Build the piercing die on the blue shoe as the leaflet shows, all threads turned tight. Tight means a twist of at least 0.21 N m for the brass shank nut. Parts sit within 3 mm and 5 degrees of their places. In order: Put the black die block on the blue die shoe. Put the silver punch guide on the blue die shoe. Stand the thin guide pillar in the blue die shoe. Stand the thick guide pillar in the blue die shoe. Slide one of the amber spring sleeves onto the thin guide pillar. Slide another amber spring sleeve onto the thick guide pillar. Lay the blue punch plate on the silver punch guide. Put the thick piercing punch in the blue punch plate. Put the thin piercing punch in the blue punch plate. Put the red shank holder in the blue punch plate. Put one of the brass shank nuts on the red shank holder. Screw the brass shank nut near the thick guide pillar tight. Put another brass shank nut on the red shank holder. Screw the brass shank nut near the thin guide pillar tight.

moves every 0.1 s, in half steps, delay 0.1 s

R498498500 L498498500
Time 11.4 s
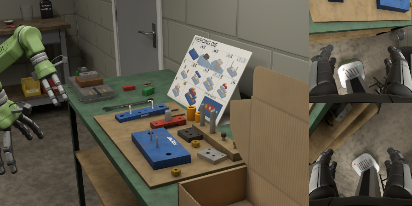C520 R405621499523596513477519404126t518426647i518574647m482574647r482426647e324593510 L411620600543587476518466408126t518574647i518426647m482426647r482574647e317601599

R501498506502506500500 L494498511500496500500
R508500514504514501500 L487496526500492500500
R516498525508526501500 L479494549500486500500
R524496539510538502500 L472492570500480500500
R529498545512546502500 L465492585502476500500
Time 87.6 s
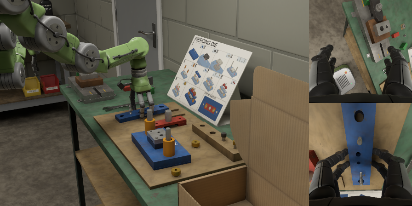C520 R481647635503600502459499591054t518465647i518535647m482535647r482465647e437575569 L378613702532587537594466499126t518574647i518426647m482426647r482574647e363600614

R498500498t500502500i500498500m500498500r500502500
Rt500512497i500484497m500485497r500515497
Rt500522493i500471491m500471491r500529491
Rt500528491i500462486m500462486r500538486
Ri500463486
Rr500536487
R498496498
R499482494500498500500
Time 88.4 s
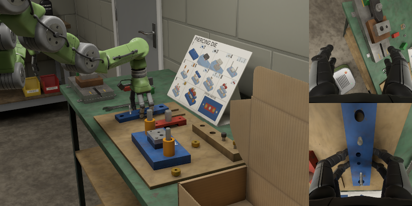C520 R481648635503600502459499591050t518468646i518533646m482533646r482468646e437575569 L378613702532587537594466499126t518574647i518426647m482426647r482574647e363600614

R502464488500494500500
R513442472500484498500
R518426452500472498500
R521424435500464500500
R523408427500460500500
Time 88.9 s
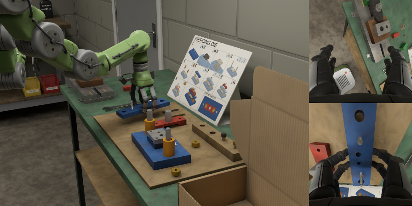C520 R483638627503600502446500584049t518468646i518533646m482533646r482468646e436579564 L379614703532587537594466499126t518574647i518426647m482426647r482574647e363600614

R525406425498458500500
R527416427498458500500
R527430425498458500500
R530436420498454500500
R531452412496450499500
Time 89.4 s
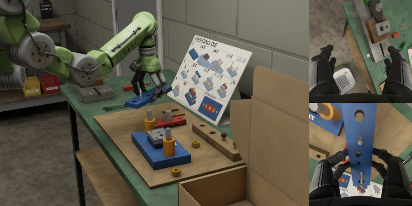C520 R490620607502600502417500556049t518468646i518533646m482533646r482468646e437580554 L378614702532587537594466499126t518574647i518426647m482426647r482574647e363600614

R532466406496448499500
R531478402498446500500e502486454
R533484402498444500500e500482453 Le500502502
R533488404498446500500e503482458
R533488404498446500500e503482460 Le500502500
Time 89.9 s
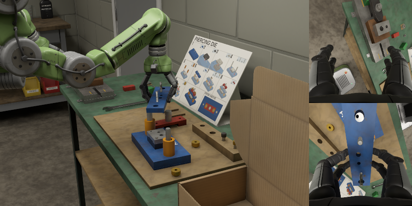C520 R499616581501600501400501509049t518468646i518533646m482533646r482468646e437577541 L378613702532587537594466499126t518574647i518426647m482426647r482574647e363600614

R530486408498448500500e504480464 Le500502500
R527490415498452500500e505484470 Le500504502
R519498438498466500500e508494479
R511504461498480500500e506500489
R503504482498490500500e503500494
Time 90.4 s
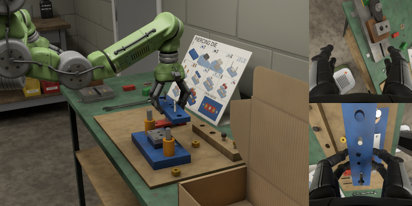C520 R507617560500600501405500469049t518468646i518533646m482533646r482468646e438575532 L379613702532587537594466499126t518574647i518426647m482426647r482574647e362601614

R499496496e502498500
R496492501e502498500
Re504496501
R498490500
hold
hold
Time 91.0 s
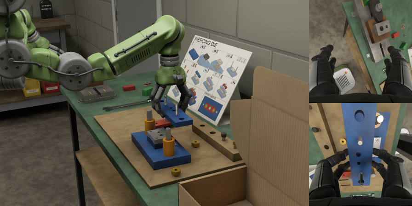C520 R507618559500600500406500466049t518468646i518533646m482533646r482468646e438576531 L378613702532587537594466499126t518574647i518426647m482426647r482574647e362601614

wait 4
R496488499
hold
hold
hold
R481490495
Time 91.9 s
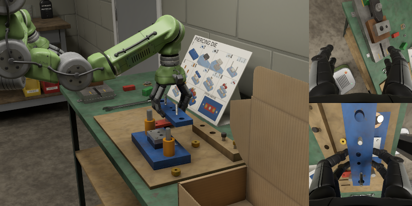C520 R507618559500600500406500466049t518468646i518533646m482533646r482468646e438576531 L379613702532587537594466499126t518574647i518426647m482426647r482574647e362601614

R465490490
R454492486498500500500
R454492486
R463496490
R481500495
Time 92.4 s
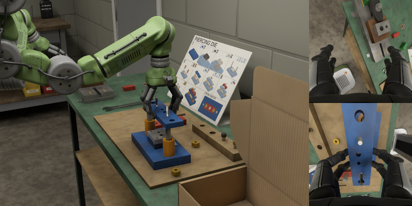C520 R499618557500600500406500467049t518468646i518533646m482533646r482468646e430577528 L378613702532587537594466499126t518574647i518426647m482426647r482574647e362601614

R492502499
R498502500
R498502500
R496500499
R496496499500500500500
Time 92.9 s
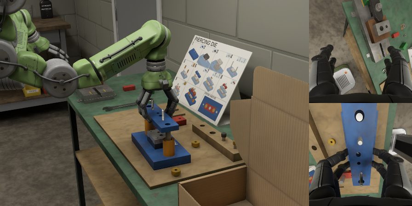C520 R496621556500600499406499466049t518468646i518533646m482533646r482468646e428579528 L379613702532587537594466499126t518574647i518426647m482426647r482574647e362601614

hold
hold
hold
hold
hold
R498500498
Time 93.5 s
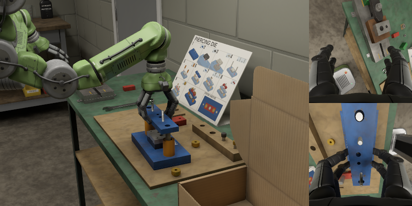C520 R496622556499600499406499467049t518468646i518533646m482533646r482468646e428580528 L379613702532587537594466499126t518574647i518426647m482426647r482574647e362601614

R498510498
R498518498
R498518500
R496512499
R496504499
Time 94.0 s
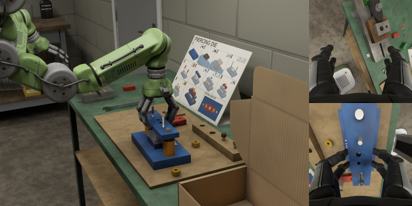C520 R496627556499600499406499467049t518468646i518533646m482533646r482468646e427582527 L379613702532587537594466499126t518574647i518426647m482426647r482574647e362601614

hold
hold
R498498500t500520495i500471491m500472492r500527492
Rt500507498i500490498m500490498r500510498
R496496497t500499500i500501500m500501500r500499500
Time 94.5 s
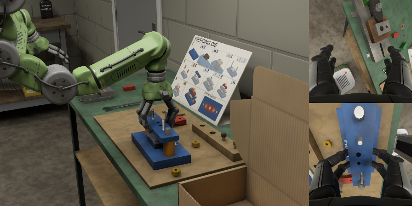C520 R497629556500600499406500467050t518468646i518533646m482533646r482468646e427583527 L378613702532587537594466499126t518574647i518426647m482426647r482574647e362601614

Rt500499500i500501500m500501500r500499500
R498496498t500499500i500501500m500501500r500499500
Rt500498500i500502500m500501500r500498500
Rt500494500i500505500m500505500r500495500
R498496500t500494500i500505500m500506500r500494500
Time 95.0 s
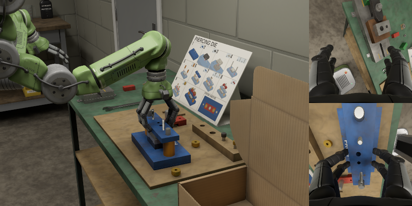C520 R496629556500600499406499466055t518465647i518536647m482536646r482465646e427583527 L378613702532587537594466499126t518574647i518426647m482426647r482574647e363601614

R498488500t500496500m500504500r500496500
R498482498t500499500
R498480498
R498482498
R498488498
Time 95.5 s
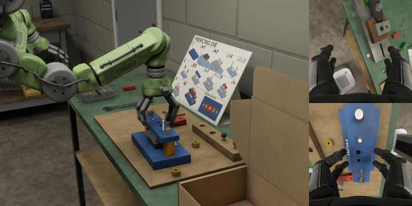C520 R496625556500600499406499466065t518459647i518541647m482541646r482460646e428582528 L378613702532587537594466499126t518574647i518426647m482426647r482574647e362601614

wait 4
R498500498
hold
R500500498
hold
hold
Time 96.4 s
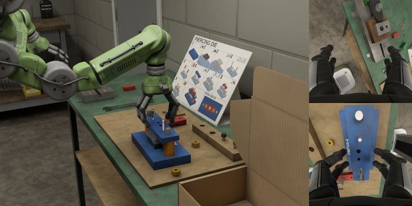C520 R496624556500600499406499466065t518459647i518541647m482541646r482460646e428581528 L378613702532587537594466499126t518574647i518426647m482426647r482574647e363601614

hold
R502482498500496498500t500506500i500494500m500494500r500506500
R509464497499490494500t500511500i500489500m500489500r500511500
R525448498499480484500t500512500i500488500m500488500r500512500
R543442497500468476500t500512500i500488500m500488500r500512500
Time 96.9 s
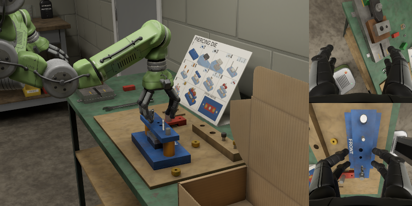C520 R499619556503600499408503461051t518467647i518534647m482534647r482467647e428579528 L378613702532587537594466499126t518574647i518426647m482426647r482574647e363601614

R561468498496456467500t500504499i500495499m500495499r500505499e500500500
R571502498491448460500t500512497i500483496m500483496r500517496
R575522499487446455500t500502500i500496500m500497500r500503500
R575528499485448455500t500506499i500491498m500491498r500509498
R575530499481448454500t500497502i500504502m500504502r500495502
